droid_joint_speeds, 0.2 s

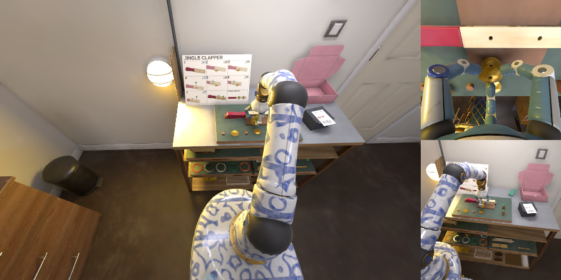R joints 15 52 2 69 -2 60 108, 627 -140 63, -1 0 -100, -51 -86 0, 35, tips 0 -27 132, 22 13 133, -22 13 132. Torso joints 529. Base. Camera 13 147 724, 59 -3 -81, -5 -100 0

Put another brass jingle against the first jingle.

[0.00, 0.02, 0.00, -0.02, 0.00, 0.00, 0.00, 0.85, 0.000, 0.000, 0.000, 0.000, 0.000, 0.000, 0.000, 0.000, 0.000, 0.000, 0.000, 0.000, 0.00]
